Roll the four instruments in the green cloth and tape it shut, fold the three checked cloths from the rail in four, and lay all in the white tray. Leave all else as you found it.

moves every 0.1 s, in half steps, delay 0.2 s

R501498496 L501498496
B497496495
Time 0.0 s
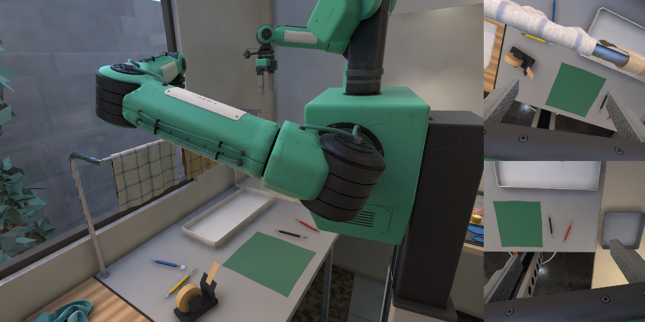C521 R526533536499600500541500591110e618493534 L447557464500600500541500591110e448515371

B491485483
R508498500 B483471469
B476461458
B472456452
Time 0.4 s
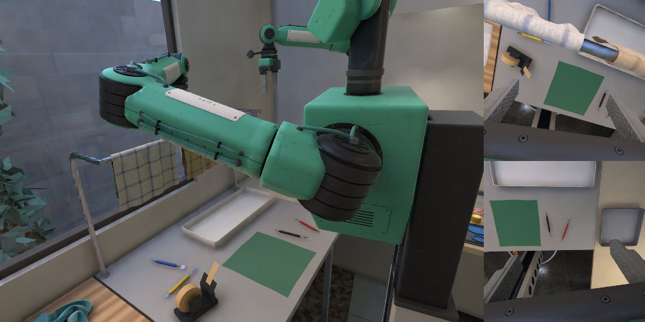C521 R530533537500600500543500590110e624493535 L450558467501600500543500590110e450515375

B473457453
B478464461
B485477474
hold
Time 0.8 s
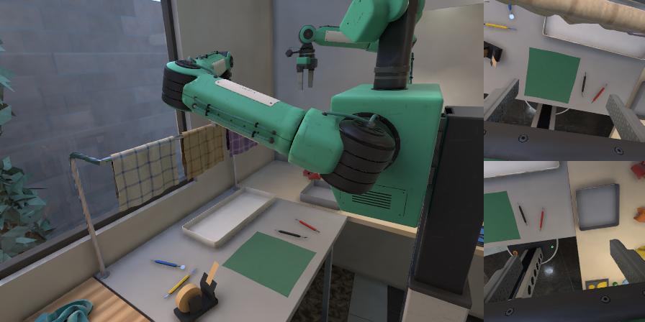C521 R576534558498600499556501583110e661494539 L487557501499600499556501583110e467515404

hold
hold
hold
hold
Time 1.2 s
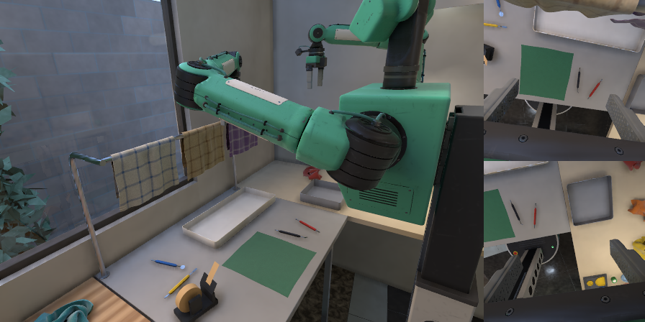C521 R581533557500600500559500581110e672492539 L490557503500600500558500581110e473515412

hold
L508496498
hold
hold
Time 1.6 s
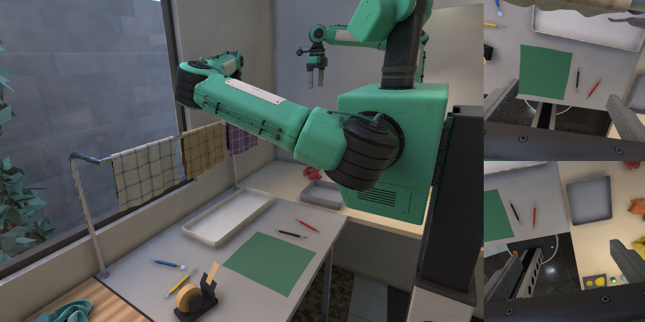C521 R583533559499600500559501581110e673493539 L492557505500600499559501581110e473515413

hold
hold
R506504500
R506516500498502501500
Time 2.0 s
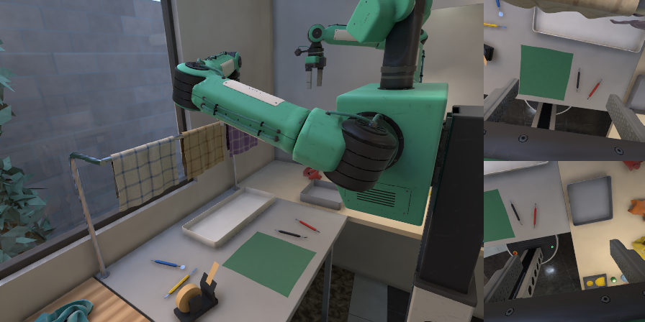C521 R582533558500600500559500581110e672493539 L491557504500600500558500581110e473515413

R502532501496502501500
R499548502494504502500
R499566502494506500500
R503582503492506500500e504548528
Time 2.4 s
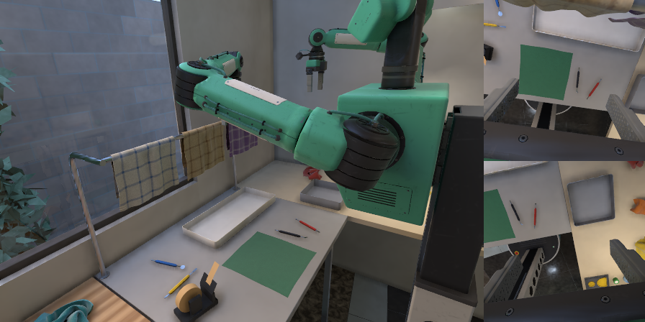C521 R583537559499600499559502580110e673495540 L492557505500600499559501581110e474515413

R510594505490508501500e512564532
R518602505490510501500e515570529
R528606508493512498500e520574523
R536606510494512495500e523582520
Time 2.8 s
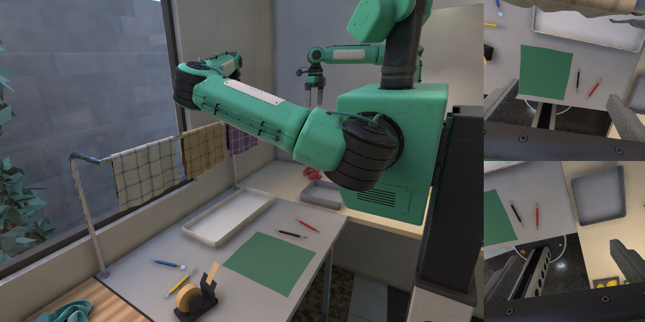C521 R584557561498600491564508576110e675505546 L491557504500600499558501581110e473515413

R541610511496512493500e524590518
R540614509498510492500e521596514
R538622501497508490500e516600510
R533628490496506489500e509608510
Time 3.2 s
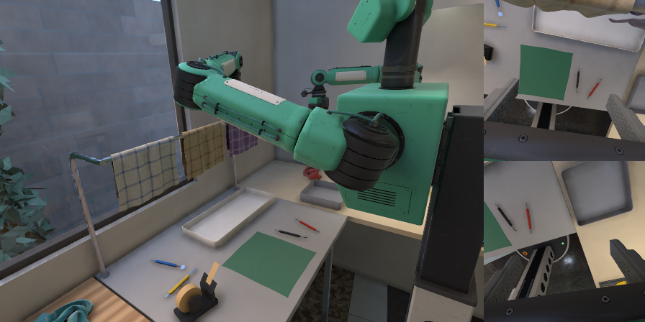C521 R591581564501599487571509570110e681524550 L491557504500600499559501581110e473515413

R524632476496504489500e502614506 Le501498504
R511628461499502490500e494612502
R498630446500498492500
R483620438498494494500 L501496496
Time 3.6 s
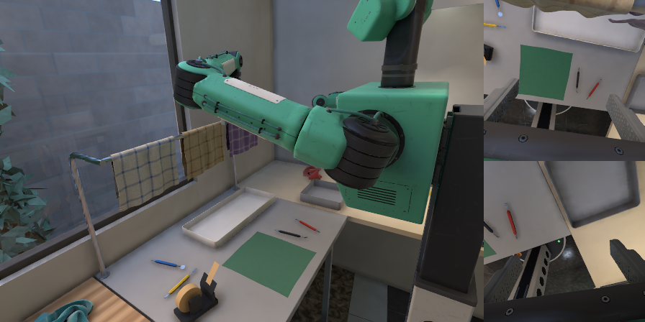C521 R596610562507598484574506567110e683547552 L491557505500600499559501581110e473514413

R471614427498490494500e462634491
R460604418501488496500e453620489
R450592411504486499500e443612486
R444580406504484501500e438608481
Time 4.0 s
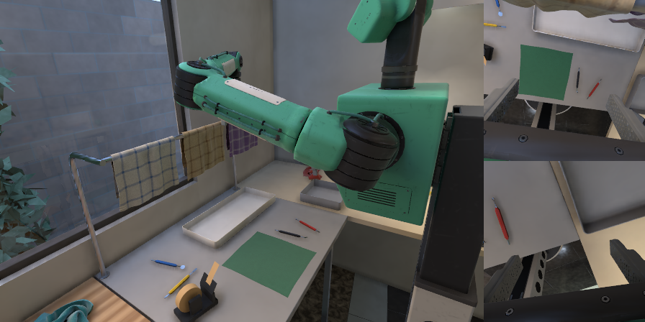C521 R591636549513598483571503570110e678574551 L492557505500600499559501581110e473515413

R440564405506484505500e435596478
R437554404506484506500e432588475
R436542407506482506500e430576475
R438532408505482509500e430566475
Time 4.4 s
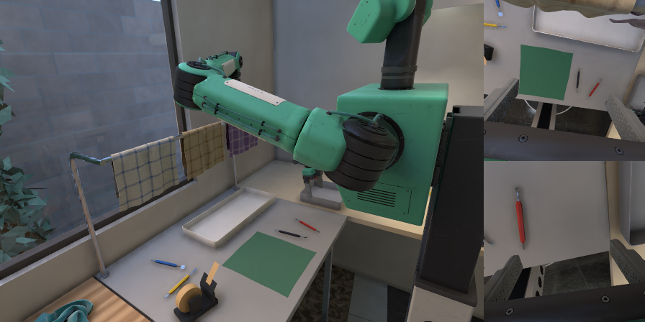C521 R578653529514598488562501578110e666597547 L491557504500600499559501581110e474515413

R442520413505484511500e434558474
R446512418507486510500e436550476
R450506425507488510500e441540476
R457502436505488511500e447532478
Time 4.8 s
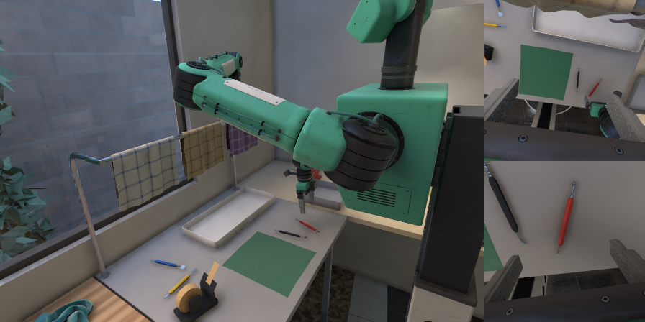C521 R567659512510599493553501585110e651612542 L491557504500600499559501581110e474515413

R466500443505490509500e457526482
R474498456502492508500e462520486
R479496467502494506500e472514490
R487498477501496504500
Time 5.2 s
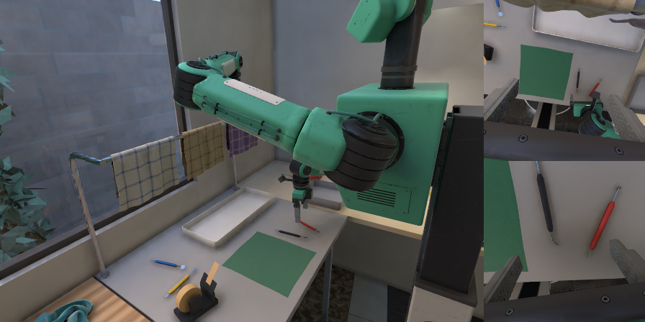C521 R556660497502600499545500589110e640620537 L491557504500600499559501581110e474515413

hold
R501498496
R501498498
hold
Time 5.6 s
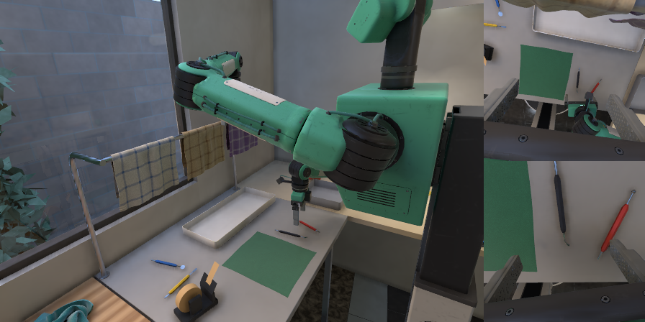C521 R554660494500600500543500590110e636622535 L491557504500600499559501581110e474515413

hold
hold
hold
R503496495
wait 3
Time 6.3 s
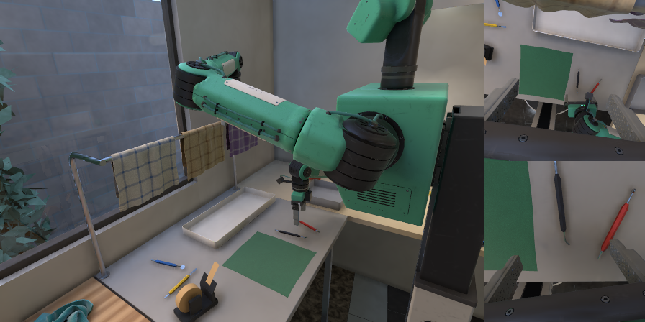C521 R554660493500600500543500590110e636622535 L491557504500600499559501581110e474515413

L500506487500504500500
L497516478500508500494
L495530462500516500500
L491546444500522500495
L489560430500528500500
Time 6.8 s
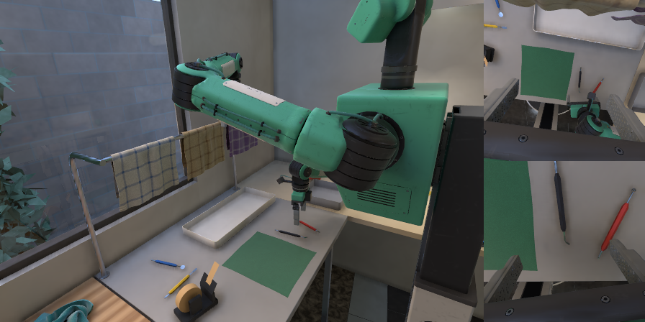C521 R554660493500600500543500590110e636622535 L491559503500600499561501579104e472516412

L489566422500532500494
L490570419500534500500e464542429
L490568419500534500495e470538428
L491568421499534498500e474540428
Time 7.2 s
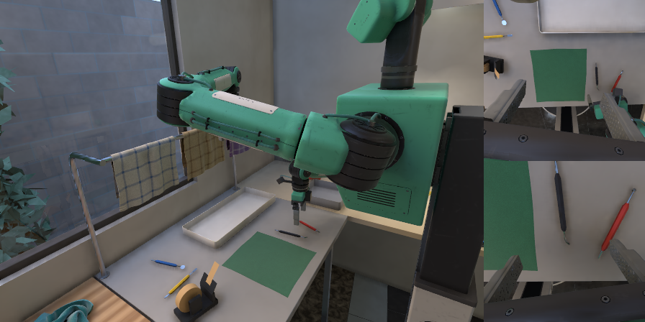C521 R554660493500600500543500590110e636622535 L489571489499600500576501565093e464523399

L489568424499534498494
L485570423500534500500
L479570425500534500494
L472570429500534500500
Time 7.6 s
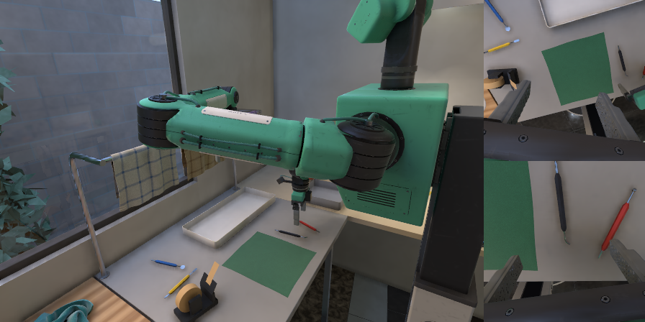C521 R554660493500600500543500590110e636622535 L486587473500600500590500544082e458532383

L465572433500534500495e494538433
L459572435500534500500e498532432
L455570441500534500495
L450570444500534500500
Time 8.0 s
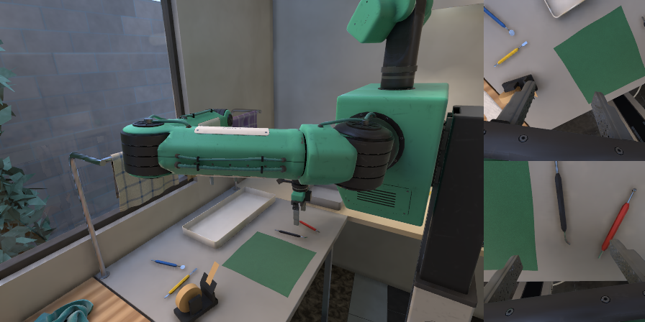C521 R554660493500600500543500590110e636622535 L480602458500600500598500519071e456541367

L446568445500534500495
L446570445501534502500
L446570447501532502495
L446570447500532500500e509522460
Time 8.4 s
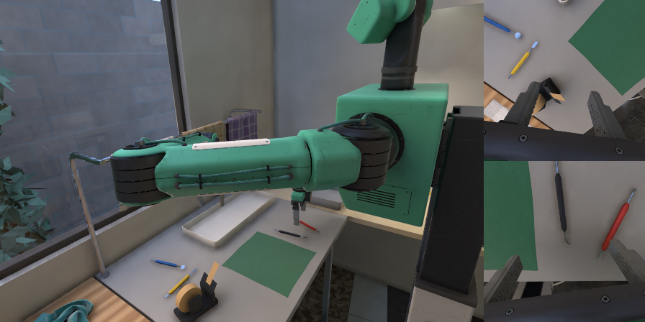C521 R554660493500600500543500590110e636622535 L470616447500600500600500497061e456548353

L445568450500532500494e508518466
L444572452501532502500e508524477
L445576458501532502495e506528486
L444578469501530502500e503528497
